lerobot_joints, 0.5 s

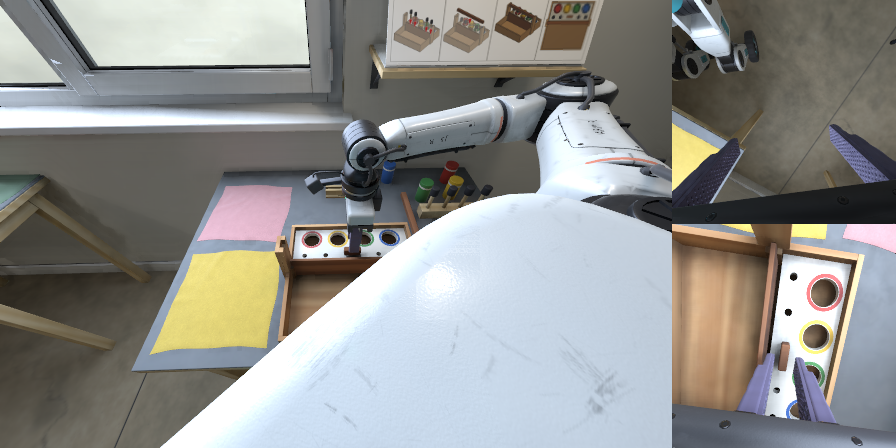R joints 85 74 -96 129 -98 83 6, 337 -298 101, 0 0 -100, 76 -65 0, 28. L joints -9 110 21 121 112 -89 36, 341 371 262, 0 0 -100, 0 100 0, 128. Torso joints 346. Base. Head -42 50. Camera 127 -51 551, 48 -43 -77, -67 -74 0
{"right_j1.pos": 85.4, "right_j2.pos": 73.9, "right_j3.pos": -96.1, "right_j4.pos": 129.4, "right_j5.pos": -97.7, "right_j6.pos": 82.7, "right_j7.pos": 6.4, "right_grip.pos": 22, "left_j1.pos": -9.0, "left_j2.pos": 109.6, "left_j3.pos": 20.6, "left_j4.pos": 120.6, "left_j5.pos": 112.2, "left_j6.pos": -89.2, "left_j7.pos": 35.6, "left_grip.pos": 100, "t1.pos": 346.2, "forward.pos": 0.0, "left.pos": 0.0, "turn_left.pos": 0.0, "pan.pos": -42.0, "tilt.pos": 50.1}

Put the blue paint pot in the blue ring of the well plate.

{"right_j1.pos": 86.5, "right_j2.pos": 74.1, "right_j3.pos": -95.0, "right_j4.pos": 129.7, "right_j5.pos": -96.0, "right_j6.pos": 84.4, "right_j7.pos": 6.3, "right_grip.pos": 22, "left_j1.pos": -9.0, "left_j2.pos": 109.6, "left_j3.pos": 20.6, "left_j4.pos": 120.6, "left_j5.pos": 112.2, "left_j6.pos": -89.2, "left_j7.pos": 35.6, "left_grip.pos": 100, "t1.pos": 346.1, "forward.pos": 0.1, "left.pos": 0.1, "turn_left.pos": 0.0, "pan.pos": -42.0, "tilt.pos": 50.1}
